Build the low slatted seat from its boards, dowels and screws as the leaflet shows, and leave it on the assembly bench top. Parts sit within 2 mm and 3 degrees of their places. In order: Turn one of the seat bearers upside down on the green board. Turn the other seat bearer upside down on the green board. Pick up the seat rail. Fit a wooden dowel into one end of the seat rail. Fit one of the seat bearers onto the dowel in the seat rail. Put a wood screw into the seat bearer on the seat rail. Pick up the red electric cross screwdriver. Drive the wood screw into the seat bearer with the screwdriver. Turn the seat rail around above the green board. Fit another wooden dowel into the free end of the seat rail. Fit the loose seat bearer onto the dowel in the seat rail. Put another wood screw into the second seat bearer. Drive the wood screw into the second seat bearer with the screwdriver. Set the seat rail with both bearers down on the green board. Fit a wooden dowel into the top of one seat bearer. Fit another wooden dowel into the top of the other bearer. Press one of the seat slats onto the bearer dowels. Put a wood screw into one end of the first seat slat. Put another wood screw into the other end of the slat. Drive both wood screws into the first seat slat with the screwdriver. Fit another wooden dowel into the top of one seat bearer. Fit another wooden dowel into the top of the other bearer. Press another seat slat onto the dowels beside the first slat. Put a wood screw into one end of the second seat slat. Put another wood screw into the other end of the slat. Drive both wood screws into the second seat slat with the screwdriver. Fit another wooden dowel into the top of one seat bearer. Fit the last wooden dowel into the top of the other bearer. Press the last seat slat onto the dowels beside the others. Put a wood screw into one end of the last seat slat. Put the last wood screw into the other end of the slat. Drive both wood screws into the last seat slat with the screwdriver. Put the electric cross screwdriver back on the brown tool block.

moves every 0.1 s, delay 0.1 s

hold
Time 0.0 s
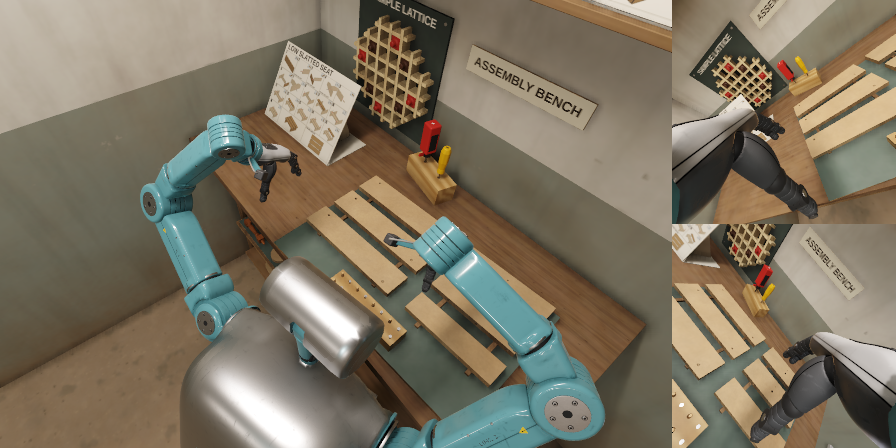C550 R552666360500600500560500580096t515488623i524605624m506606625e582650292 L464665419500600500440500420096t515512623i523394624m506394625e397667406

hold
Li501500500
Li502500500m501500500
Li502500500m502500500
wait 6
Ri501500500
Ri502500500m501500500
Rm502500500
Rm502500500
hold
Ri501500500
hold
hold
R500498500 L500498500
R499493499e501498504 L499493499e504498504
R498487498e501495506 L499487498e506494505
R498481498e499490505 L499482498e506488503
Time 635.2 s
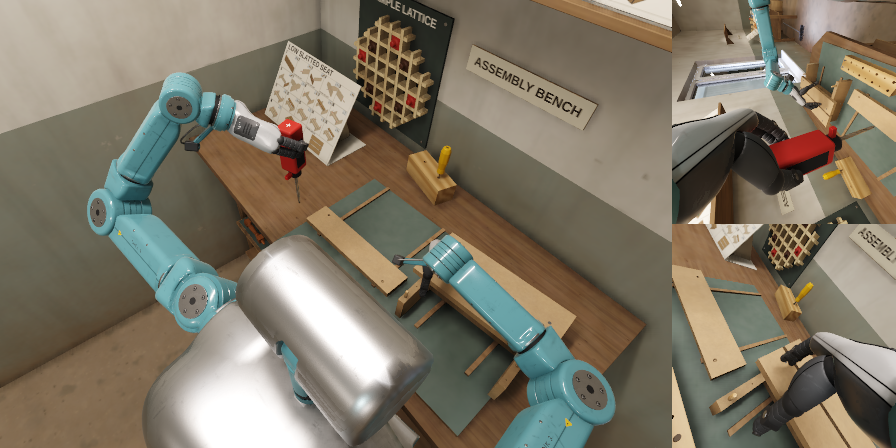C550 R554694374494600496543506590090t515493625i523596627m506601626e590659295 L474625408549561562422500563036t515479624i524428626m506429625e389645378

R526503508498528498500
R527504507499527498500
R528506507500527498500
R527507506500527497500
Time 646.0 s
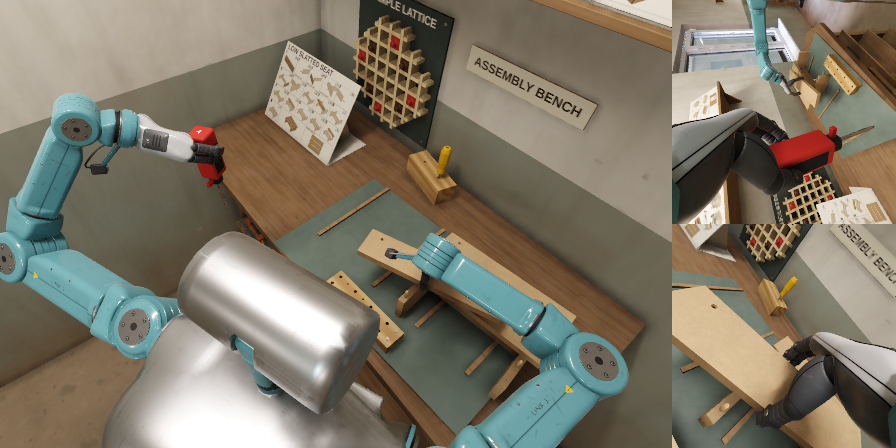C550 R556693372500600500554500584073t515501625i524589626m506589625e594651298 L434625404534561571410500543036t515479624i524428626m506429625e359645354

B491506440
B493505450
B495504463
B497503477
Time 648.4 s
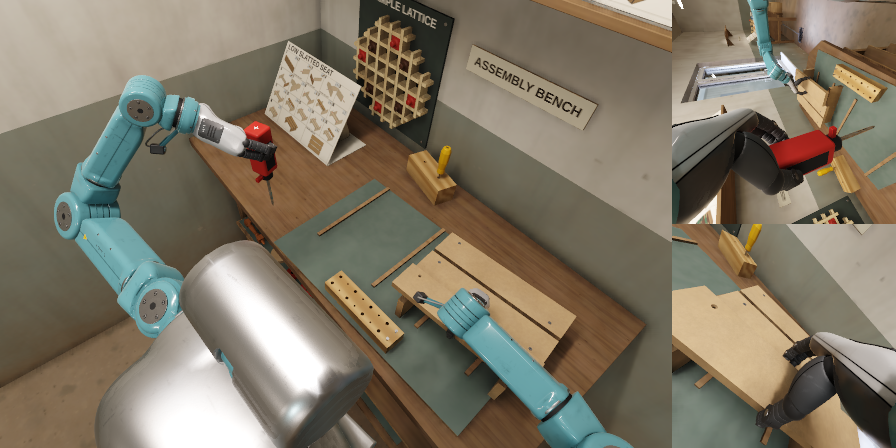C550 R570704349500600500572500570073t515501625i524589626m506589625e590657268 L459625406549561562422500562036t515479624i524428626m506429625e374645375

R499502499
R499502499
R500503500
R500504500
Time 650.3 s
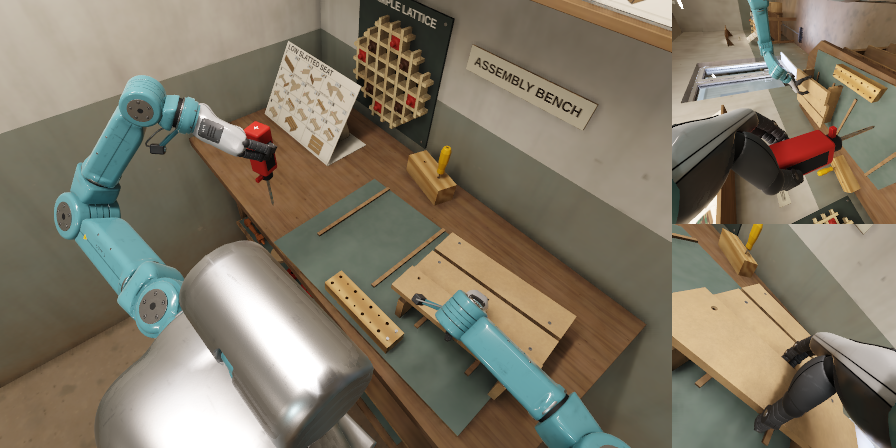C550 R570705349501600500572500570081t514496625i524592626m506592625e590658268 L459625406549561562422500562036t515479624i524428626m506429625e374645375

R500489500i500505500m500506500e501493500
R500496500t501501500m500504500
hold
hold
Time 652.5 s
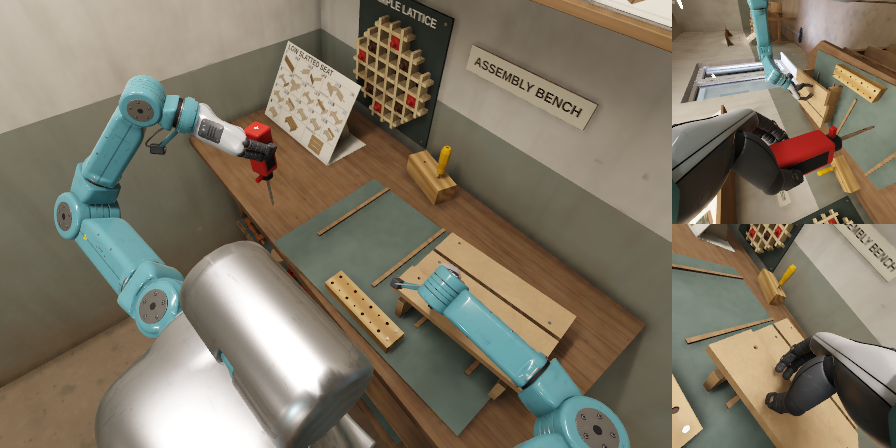C550 R556699362500600500552500586031t515523624i524570625m506569625e585654280 L459625406549561562422500562036t515479624i524428626m506429625e374645375

R485500513500492500500t500503500i500499500m500498500
R485500513500492500500t501511498i499494499m500495499
R485500514501492500500t499492502i500503501m500504502
R486500513501492500500m500504501
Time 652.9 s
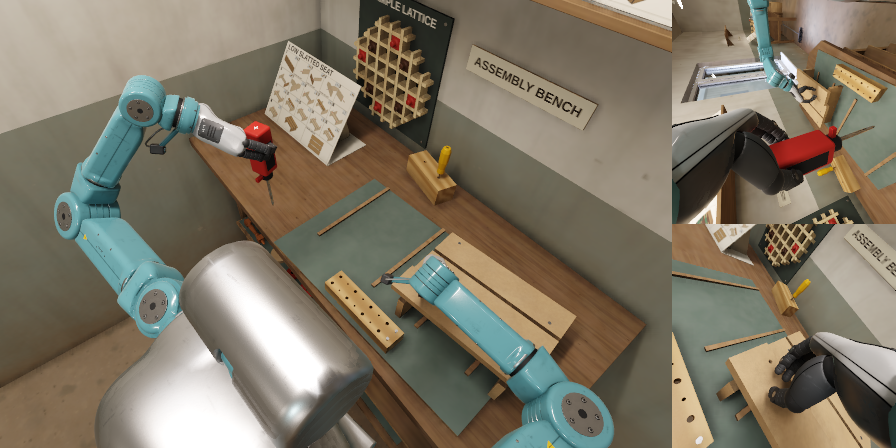C550 R550699367500600500541500591017t516533623i523565624m506565624e582654285 L459625406549561562422500562036t515479624i524428626m506429625e374645375

R491500508i501504501
hold
Rt500499500
hold
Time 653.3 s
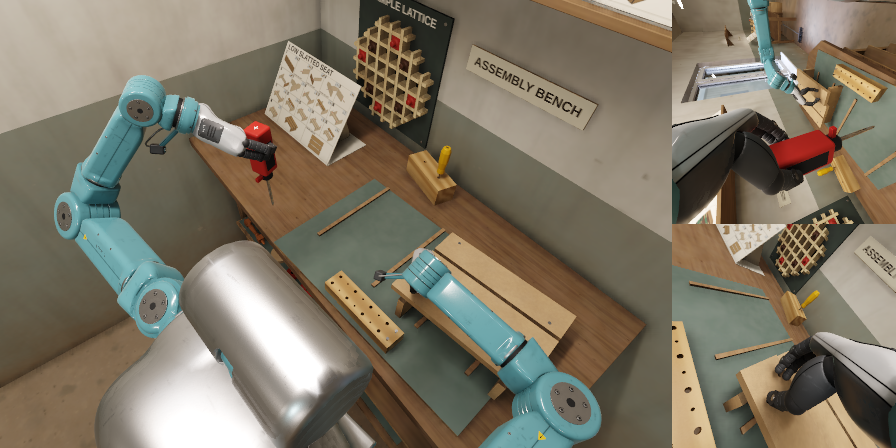C550 R546699371500600500535500594028t515525624i524568625m506568625e580655288 L459625406549561562422500562036t515479624i524428626m506429625e374645375

hold
R499501500
R496504503500498500500
R494509505500496500500
R495512504
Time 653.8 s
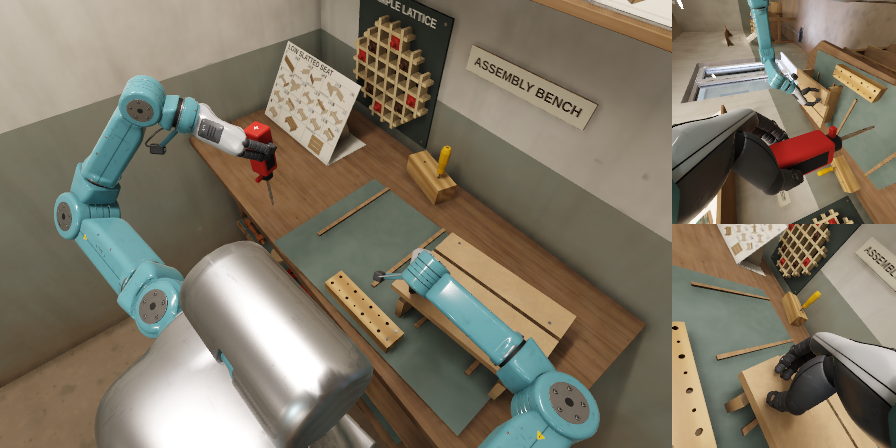C550 R545700372500600500533500594028t515525624i524568625m506568625e580655288 L459625406549561562422500562036t515479624i524428626m506429625e374645375

R498512501
R500511500
R501514500t501500500
R501516500
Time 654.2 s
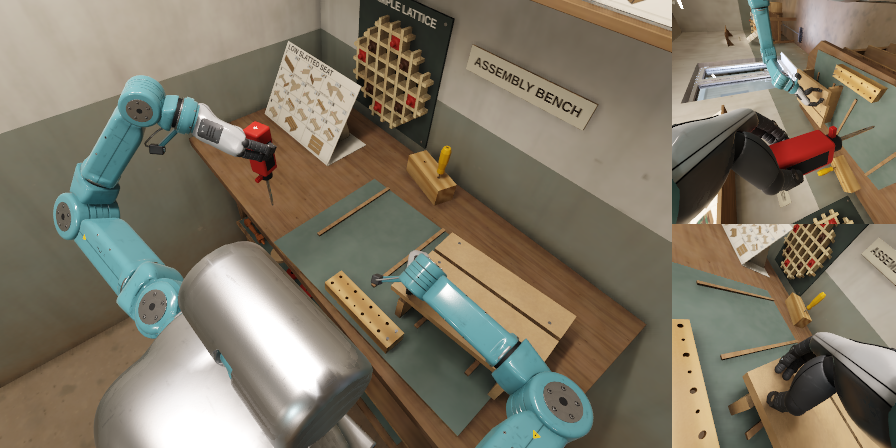C550 R544703372500600501531499595028t514525624i524568625m506568625e579657289 L458625406549561562422500562036t515479624i524428626m506429625e374645375

R501518499
R501519499i500499500e500506499
R501519499t502508499i499496499m500496499
R501520499t502515497i499492498m500493498
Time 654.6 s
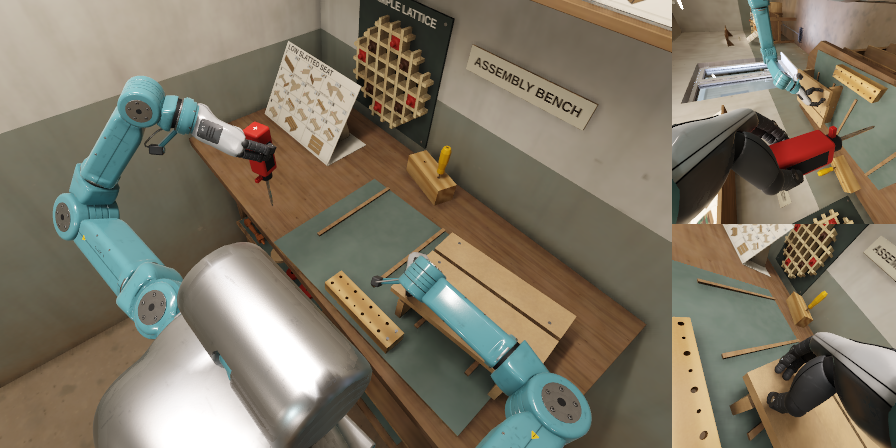C550 R544705372500600501531499595028t514525624i524568625m506568625e579658289 L458625406549561562422500562036t515479624i524428626m506429625e374645375

R501520499t503522494i499490497m500490496
R502519500t502499501i501504501m500504501
Rt503497502i501508502
Rt503494503
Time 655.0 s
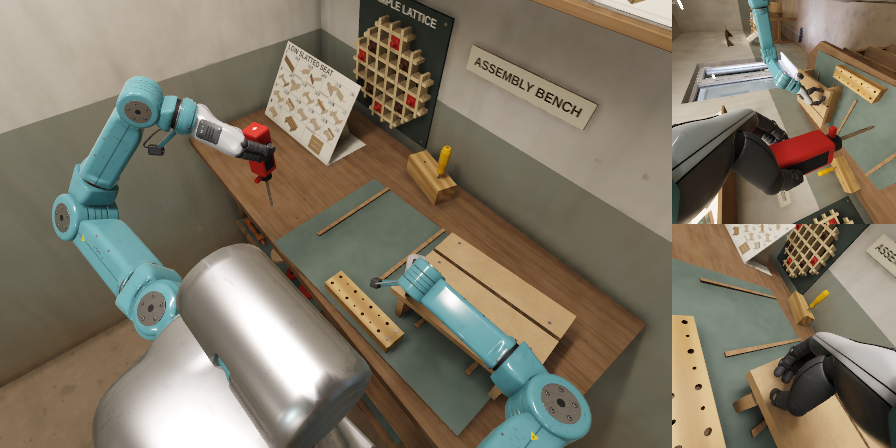C550 R543706372500600500531500595019t513529622i523563624m506564624e579658289 L458625405549561562422500562036t515479624i524428626m506429625e374645375

Rt503495503i500505501
Rt503495503i500504501
R502512499t504495502m500502501
R501499499t504495502i501500500m500501501
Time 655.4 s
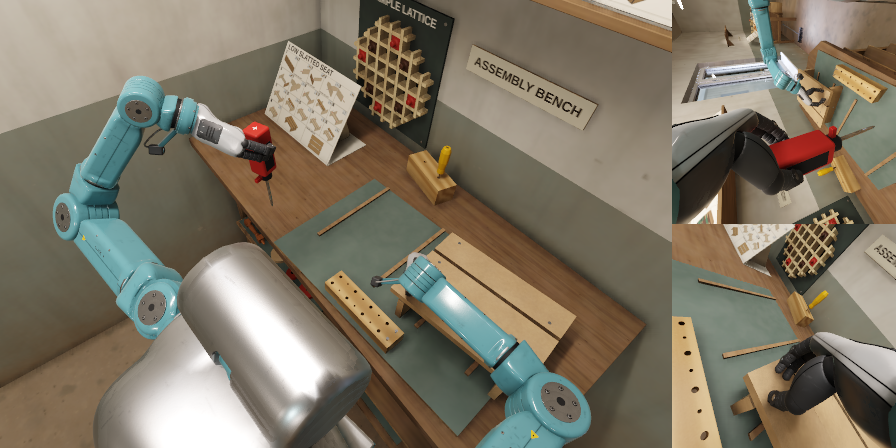C550 R543705373500600500531500595027t514527624i524569626m506568625e579658289 L458625406549561562422500562036t515479624i524428626m506429625e374645375

R508490493i500499500
R520484482t502495501m500499500
R533486470501500500500t499501500
R535493469t498503499e522494461
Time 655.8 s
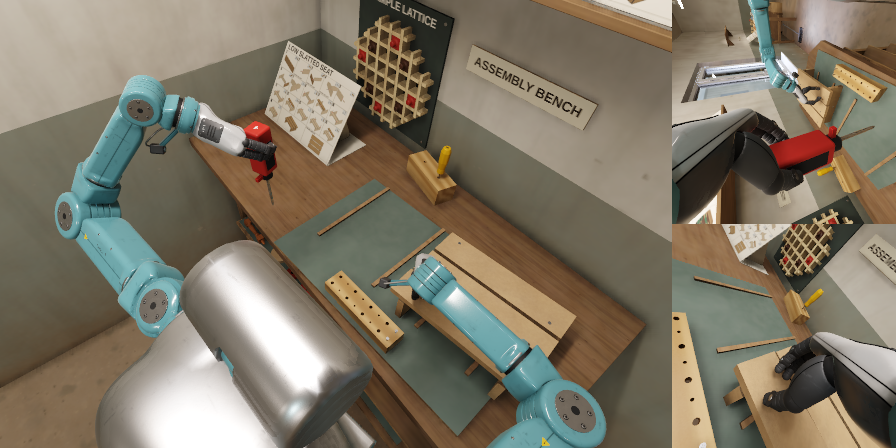C550 R549701368500600500531500595032t517522626i524569626m506569626e582657285 L458625406549561562422500562036t515479624i524428626m506429625e374645375

R521499481
hold
hold
hold
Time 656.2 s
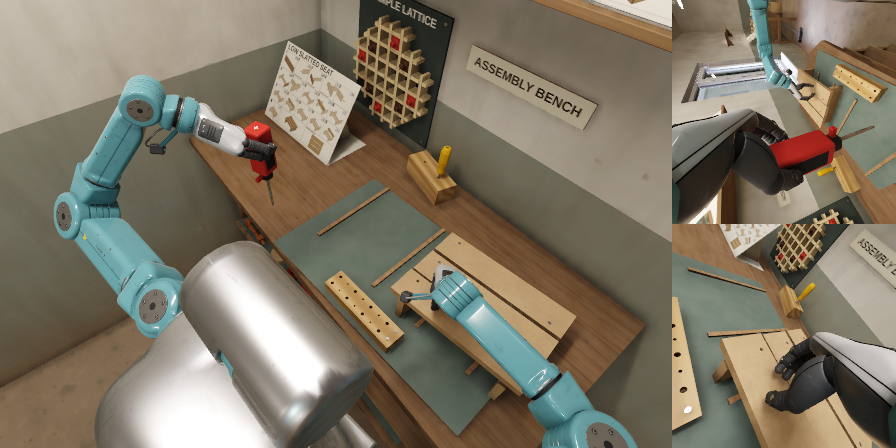C550 R556700361500600500531500595028t516525625i524569626m506568625e588655275 L458625406549561562422500562036t515479624i524428626m506429625e374645375

hold
R500495500
R500491500
R500493500
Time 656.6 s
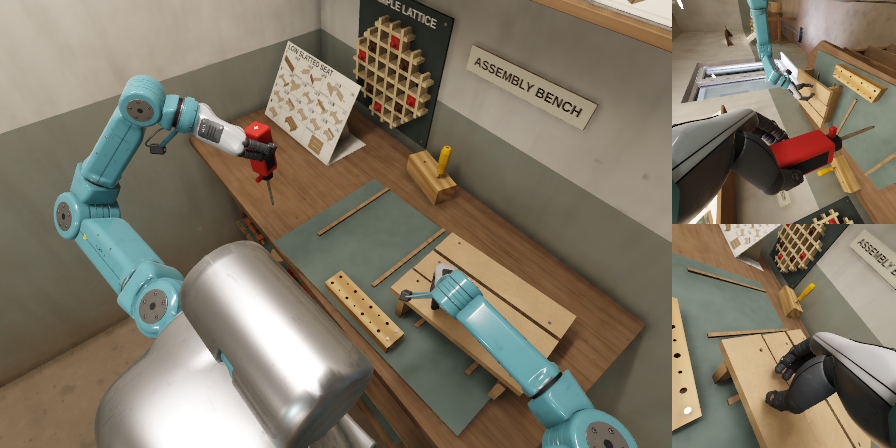C550 R556699361500600500531500595028t516525625i524569626m506568625e588655275 L459625406549561562422500562036t515479624i524428626m506429625e374645375

hold
hold
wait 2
R527505476
R554509453
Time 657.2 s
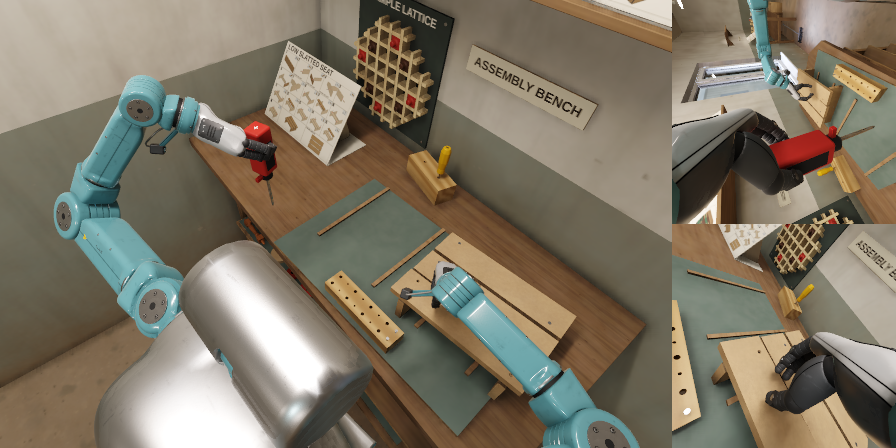C550 R556698361500600500531500595028t516525625i524569626m506568625e588654275 L459625406549561562422500562036t515479624i524428626m506429625e374645375

R561507446e518500428
R552502453e510494438
R543500462
R539500466
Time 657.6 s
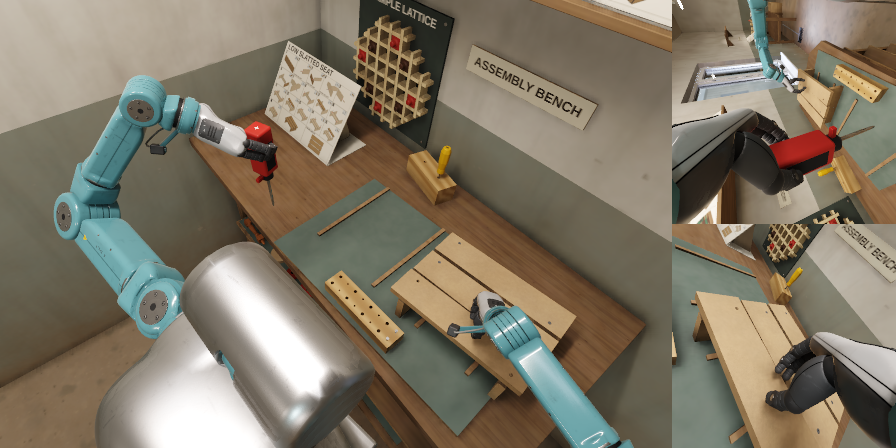C550 R578700342500600501531499595028t516525625i524569626m506568625e594654249 L459625406549561562422500562036t515479624i524428626m506429625e374645375

R535501469
R530502473
R522504481
R515507488
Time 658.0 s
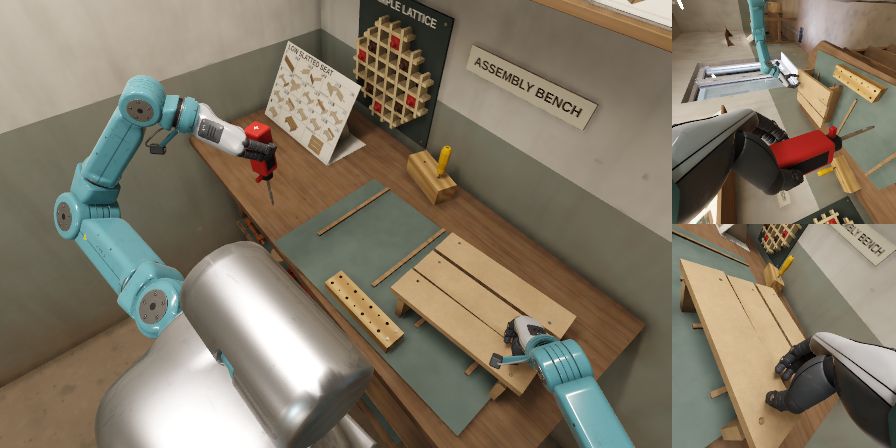C550 R593701329500600500531500595028t516525625i524569626m506568625e594653233 L459625406549561562422500562036t515479624i524428626m506429625e374645375

R508510493
R503512497
R500512500
R499513500
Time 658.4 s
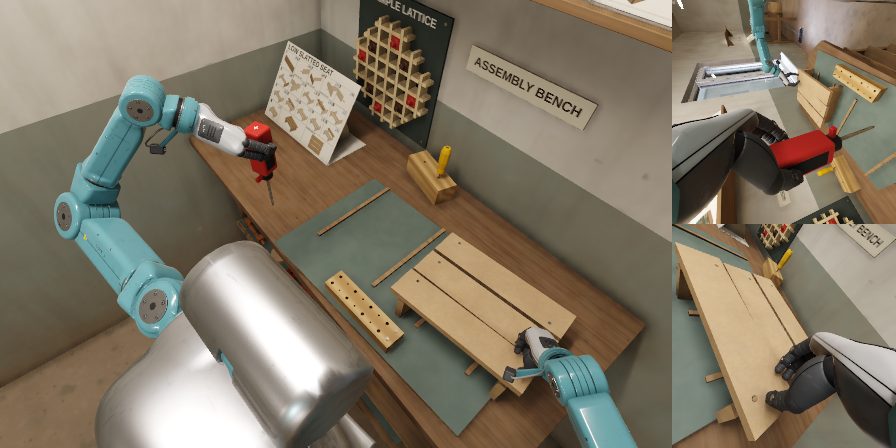C550 R597704325500600500531500595028t516525625i524569626m506568625e593654229 L459625406549561562422500562036t515479624i524428626m506429625e374645375

R499515500
R500517500
R500519499t500501500
R500520499
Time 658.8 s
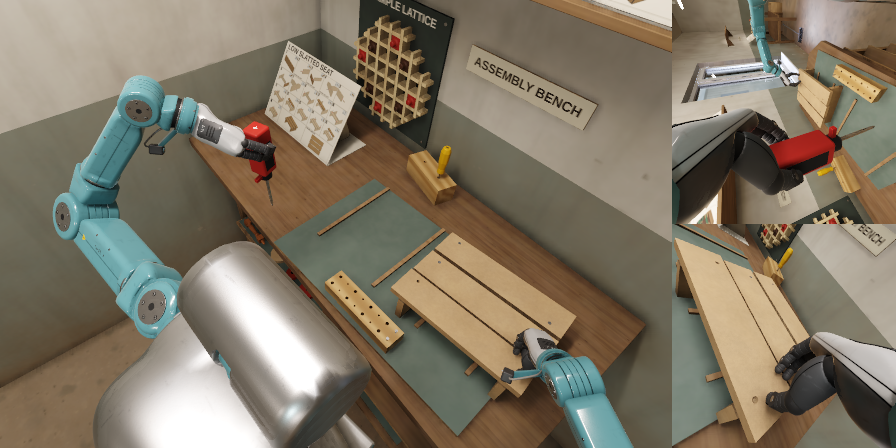C550 R597705326500600501531499595029t515524625i524568626m506568625e593655230 L458625406549561562422500562036t515479624i524428626m506429625e374645375

R500521499t501503500
R500522499
hold
Rt501504500
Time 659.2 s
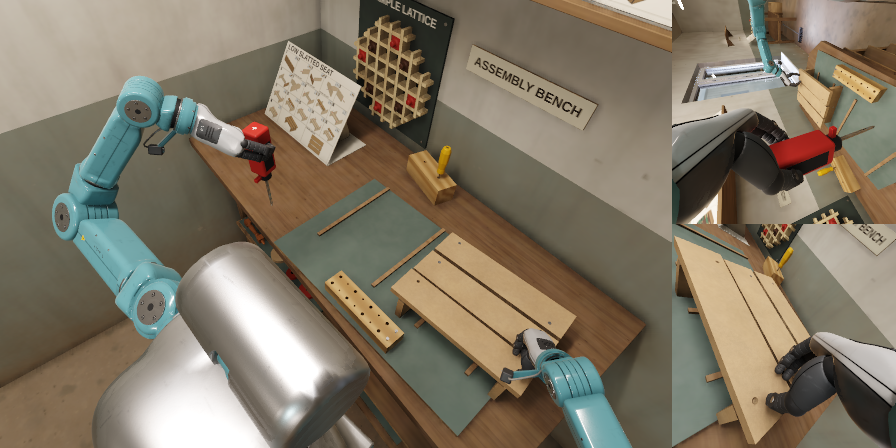C550 R597706326500600501531499595030t514523624i523567625m506568625e593655230 L458625406549561562422500562036t515479624i524428626m506429625e374645375

R500521498t502505500
Rm500501500
Rt502506500i501502500
hold
R500522498
Rt502506499
R500522499
Rt502507499
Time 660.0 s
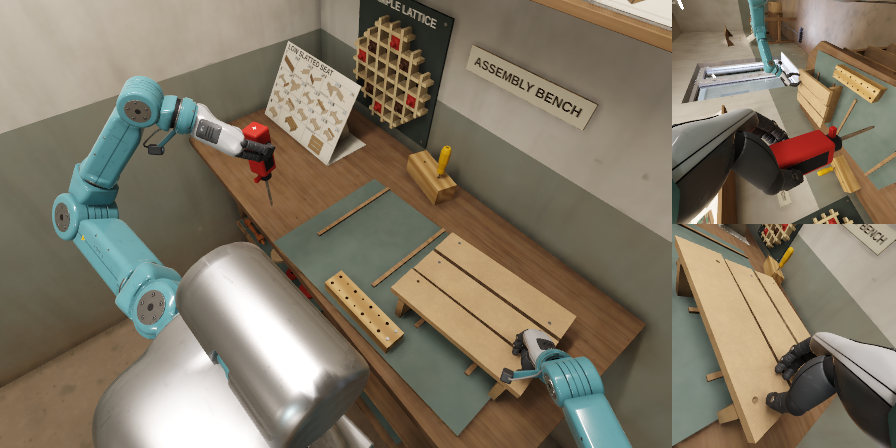C550 R597706326500600500531500595030t514524624i524568625m506569625e593656230 L458625406549561562422500562036t515479624i524428626m506429625e374645375

hold
Rt503508500m500499500
R500522499i500501501
hold
R500523499t503509500
hold
Rm500501500
Rt504509499
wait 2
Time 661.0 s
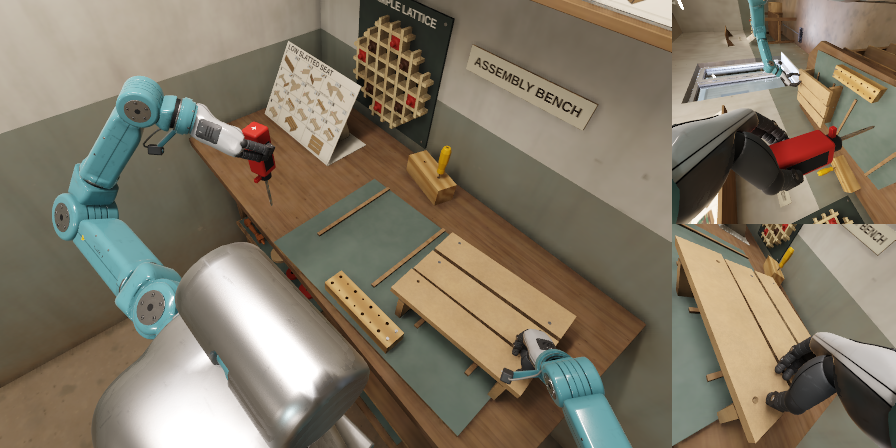C550 R597706326500600500531500595029t514524625i524568625m506568625e593656230 L458625406549561562422500562036t515479624i524428626m506429625e374645375

R500510499
R497498501t504510498e500497500
R486492513e502495511
R471488525t499497500e504497526
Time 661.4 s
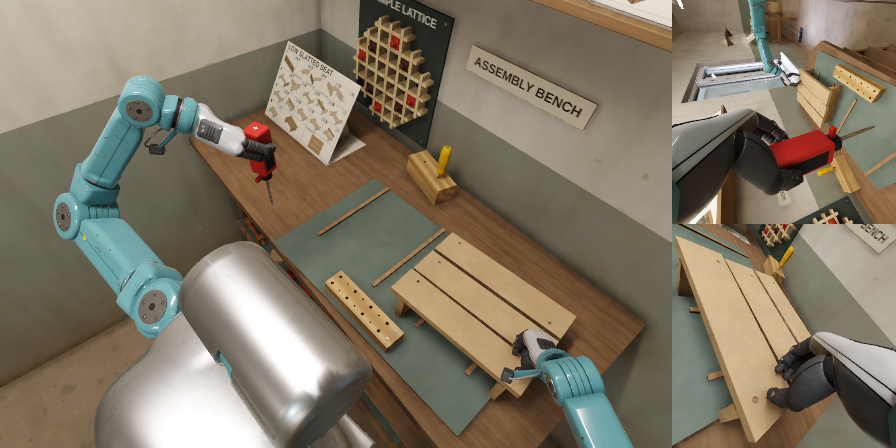C550 R597706326499600499531501595022t517531624i524569626m506569625e593655230 L459625406549561562422500562036t515479624i524428626m506429625e374645375

R460492534t498493501i500499500e504500538
R455498539t497493501
R454500541
R453500541t499498500
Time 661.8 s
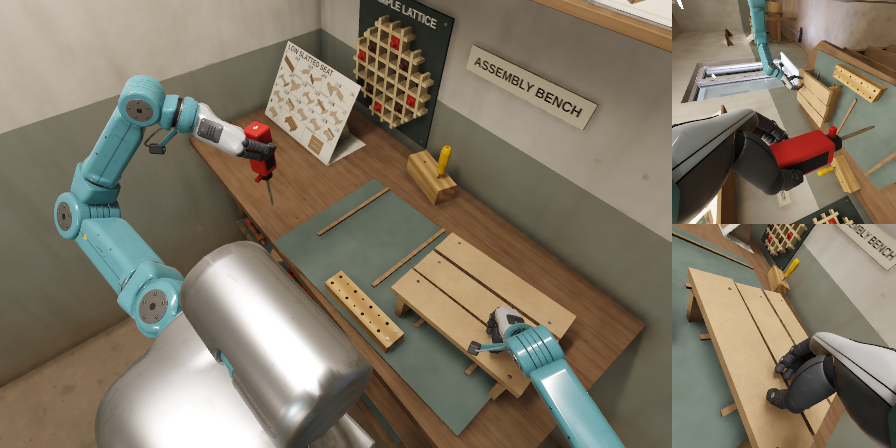C550 R582703339500600500531500595026t516528624i524568626m506569625e594655245 L459625406549561562422500562036t515479624i524428626m506429625e374645375

R453500541
R454500541e485502554
R457501538e482500550
R461500534e480500545
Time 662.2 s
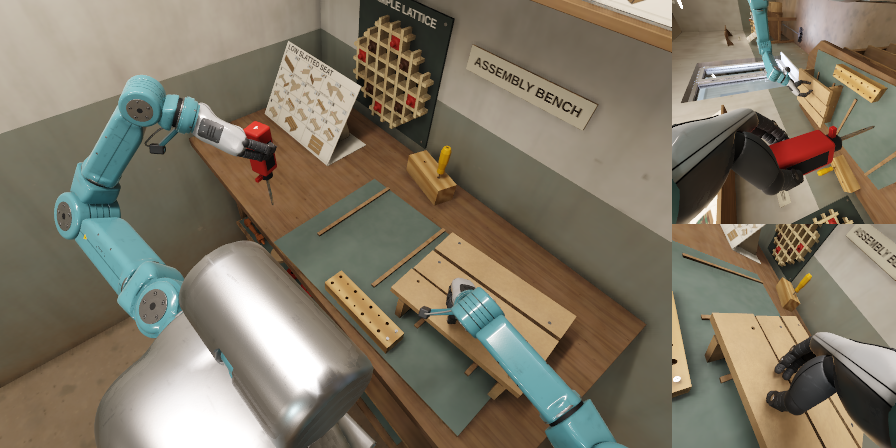C550 R563703356500600500531500595028t515526624i524568626m506569625e590657268 L459625406549561562422500562036t515479624i524428626m506429625e374645375

R466501529e481502538
R471501525e482501531
R479504519
R485507513
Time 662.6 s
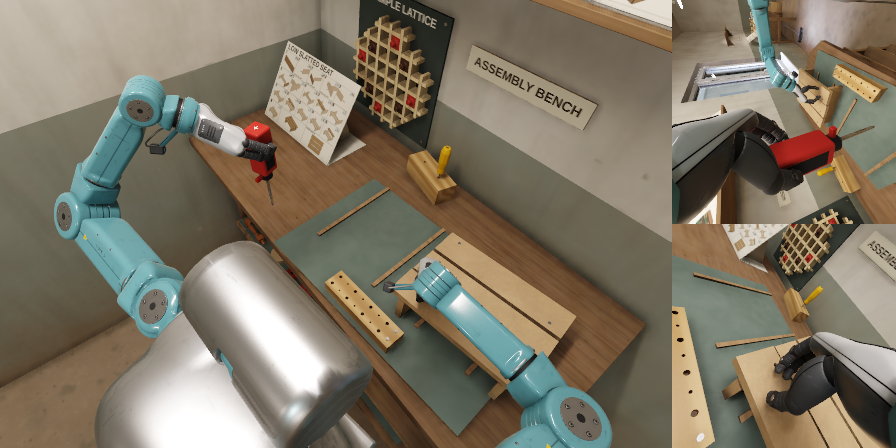C550 R548703369500600500532500595028t515526624i524568626m506569625e582657285 L459625406549561562422500562036t515479624i524428626m506429625e374645375

R492511506
R498511502
R500512499i500501500
R500515499
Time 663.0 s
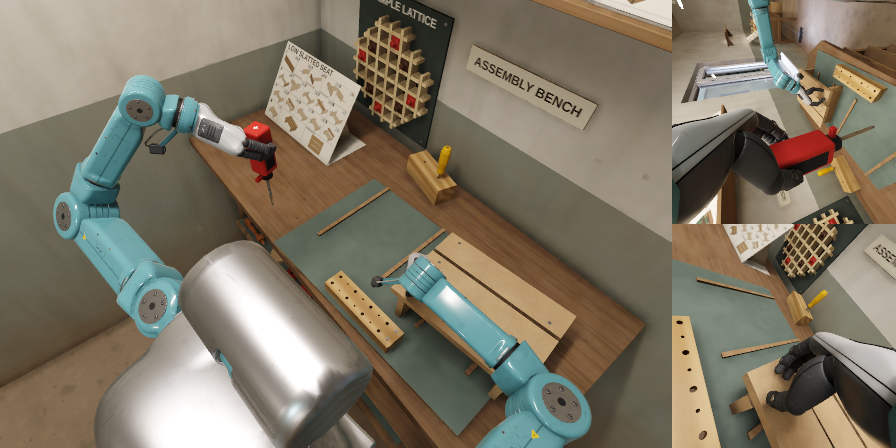C550 R544705372500600501532499595027t515525624i524567625m506569625e579659289 L459625406549561562422500562036t515479624i524428626m506429625e374645375

R500517499
R501518499i500502500
R501519498t501500501
R501520498
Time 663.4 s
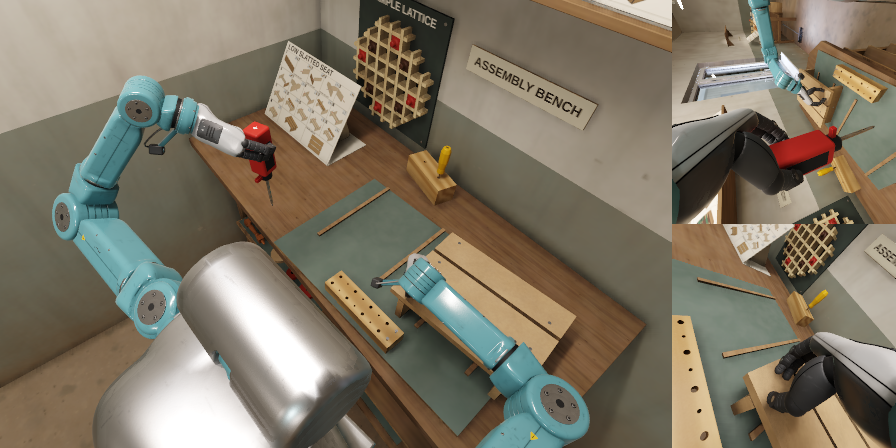C550 R544706373500600501531499595028t514525624i523567625m506569625e579660289 L458625406549561562422500562036t515479624i524428626m506429625e374645375

hold
Rt502499502
Ri501502501
Rt503499502m500499501
Ri501500500
R502520498
R502522498
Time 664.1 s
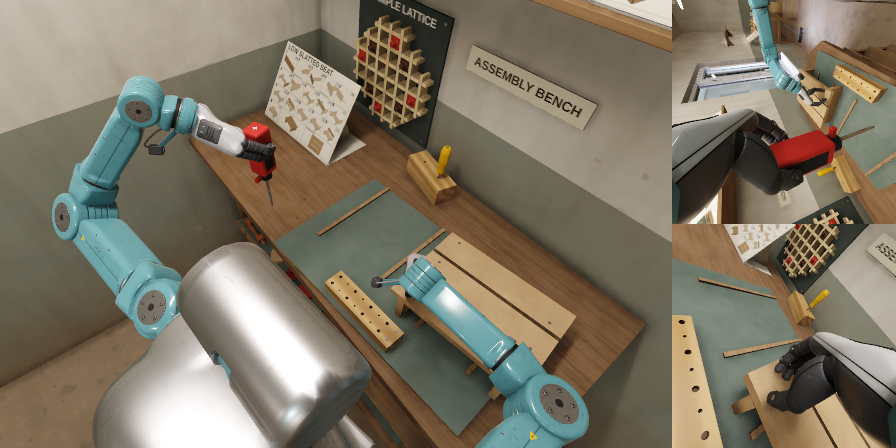C550 R544707373499600500531500595028t514526625i525569625m506568626e578660289 L458625406549561562422500562036t515479624i524428626m506429625e374645375

R502523498t504498501i499500500
Rm500501500
Rm500501499
Ri500499500
Rt505498500
R501520498
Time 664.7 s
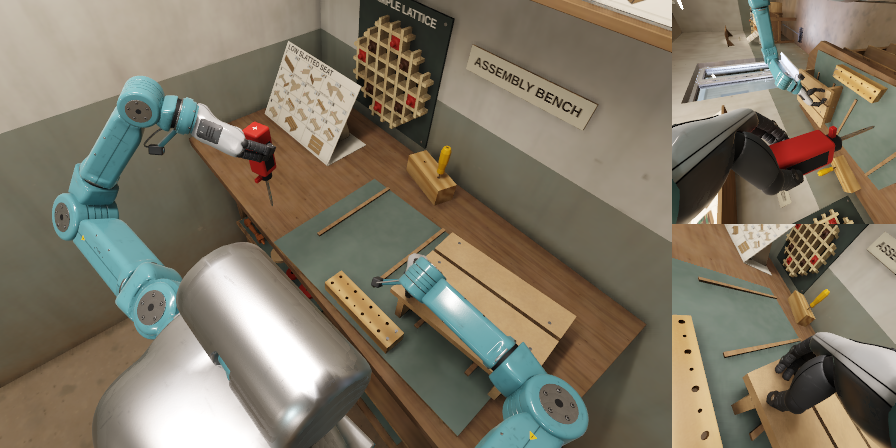C550 R544707373499600500531500595028t514526625i524568625m506569625e578660289 L458625406549561562422500562036t515479624i524428626m506429625e374645375

R501509497m500500501
R504497495
R516492485
R529489474t499500500e522491469
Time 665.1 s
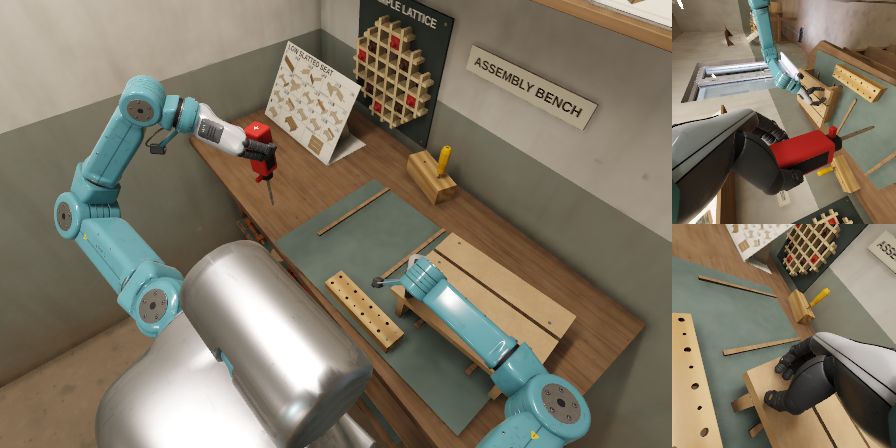C550 R545706372500600499531501595030t518524625i524568625m506569626e579660288 L459625407549561562422500562036t515479624i524428626m506429625e374645375

R540493464t497501500e526492456
R545498460e525496449
R547500459t498501500e521498445
R547501459e516498446
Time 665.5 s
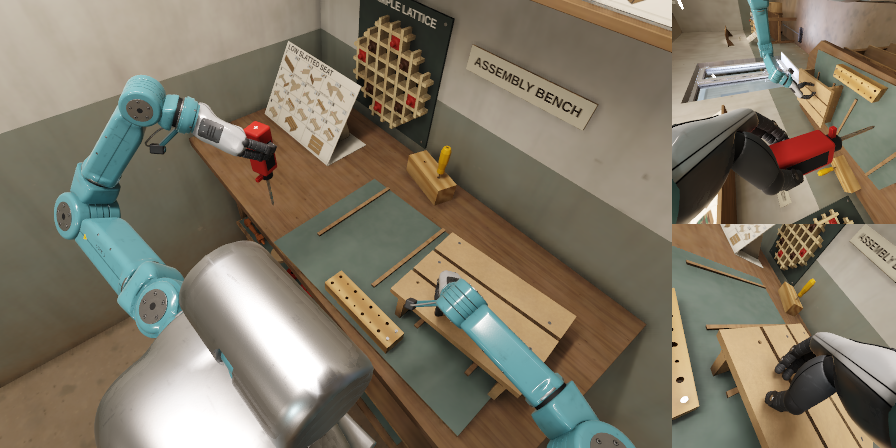C550 R562704357500600501531499595029t516525625i524568625m506569626e589657272 L459625406549561562422500562036t515479624i524428626m506429625e374645375

R546500459e512495445
R545501459
R543500462
R539501466
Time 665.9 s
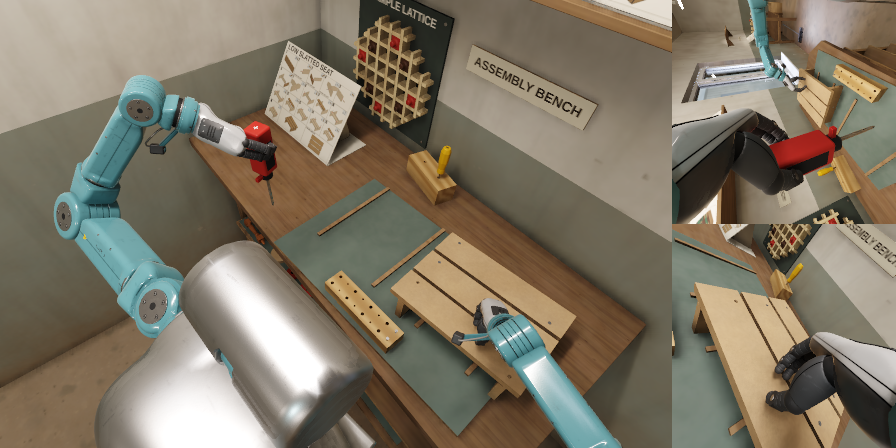C550 R581704340500600501531499595028t515525625i524568625m506569626e594656248 L459625406549561562422500562036t515479624i524428626m506429625e374645375

R534500471
R529501475
R522504481
R515508487
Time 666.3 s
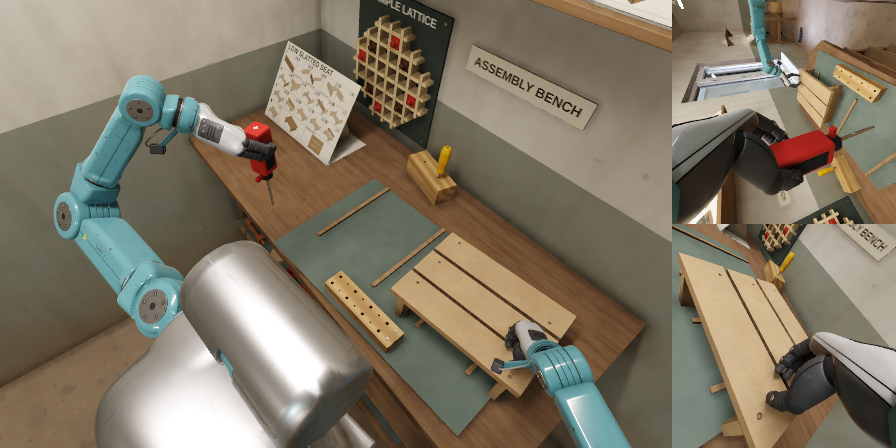C550 R594704328500600500531500595028t515525625i524568625m506569626e594655233 L459625406549561562422500562036t515479624i524428626m506429625e374645375

R508509493
R503509498
R500509500
R499512500
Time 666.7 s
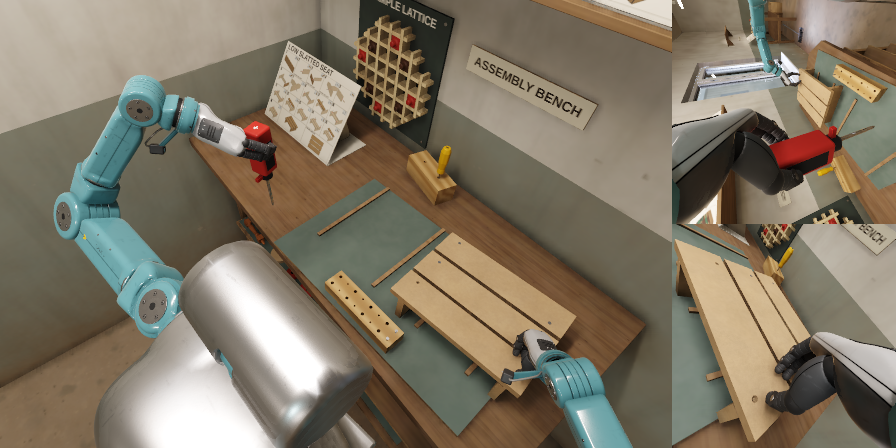C550 R597706326500600501531499595029t515525625i524568625m506569626e593655229 L458625406549561562422500562036t515479624i524428626m506429625e374645375

R500515500
R500517499t500501500
R500519499
R500519499t501502500
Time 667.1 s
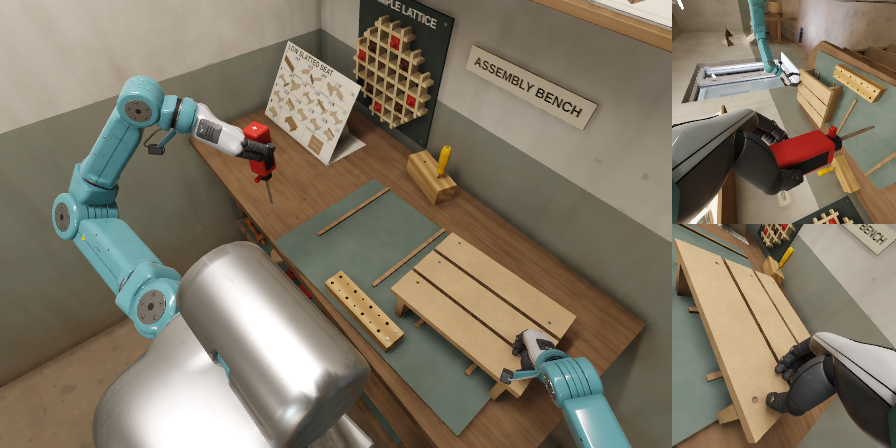C550 R597707326500600501531499595029t515524624i524568625m506568625e593656230 L458625406549561562422500562036t515479624i524428626m506429625e374645375

R500519499t501503500
Ri500501500
Rt501504500m501501500
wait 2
R500519498t502505500
R500520498
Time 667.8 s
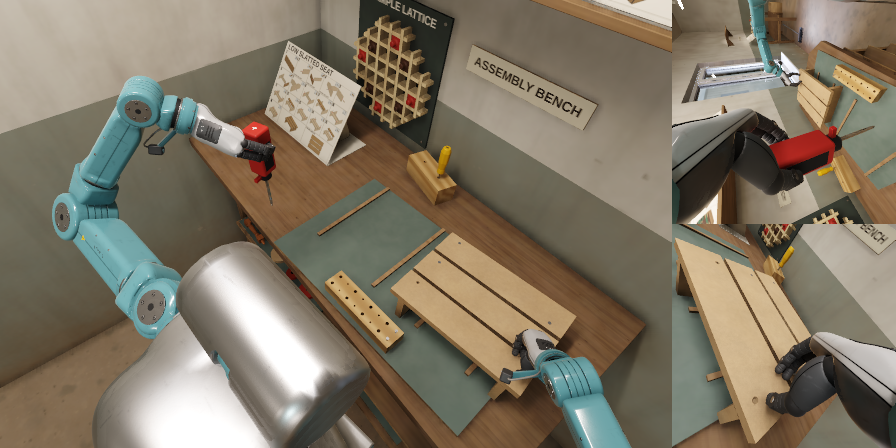C550 R597707326500600500531500595029t514524624i524568625m507568625e593656230 L458625406549561562422500562036t515479624i524428626m506429625e374645375

R500521499
R500522499t502506500m499501500
hold
Rt502506501i501501501
hold
Rt503506500m500499500
hold
R500518499
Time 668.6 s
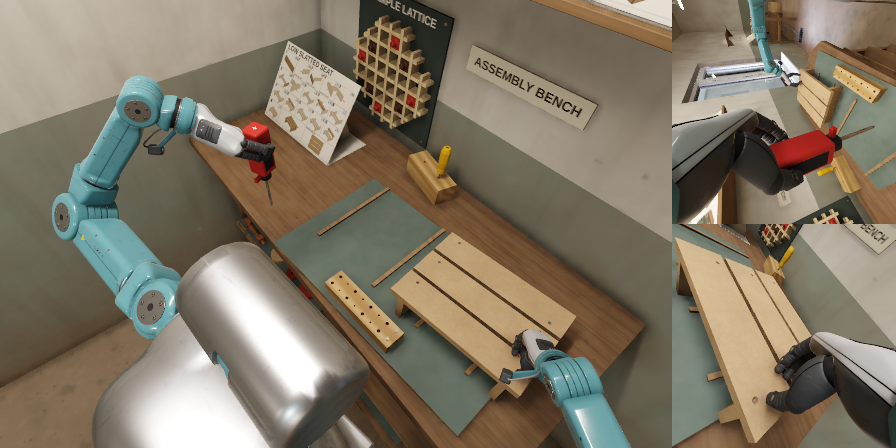C550 R597707326500600500531500595029t514525625i524568626m506569625e593656230 L458625406549561562422500562036t515479624i524428626m506429625e374645375

R500509498e500498498
R500501499t503506500
R500493499
R500490499t501502499
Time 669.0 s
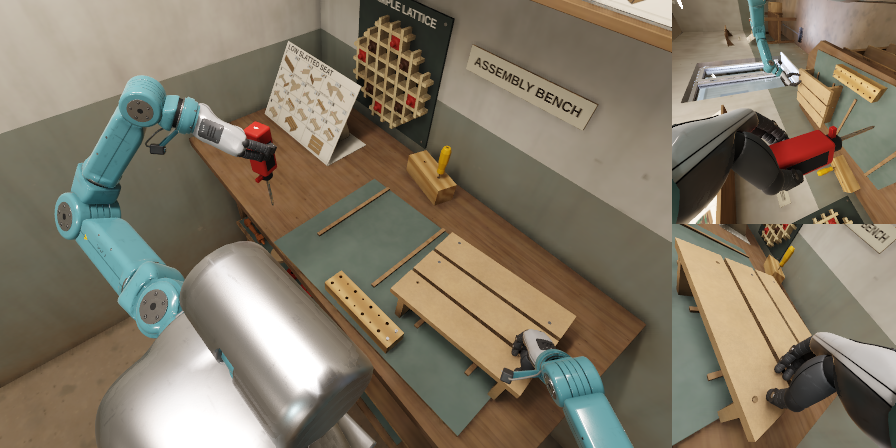C550 R597707326500600500531501595024t517529625i525569626m506568625e593655230 L459625406549561562422500562036t515479624i524428626m506429625e374645375

R499492500t499497499i499500499
Rt498495500i499499499
hold
hold
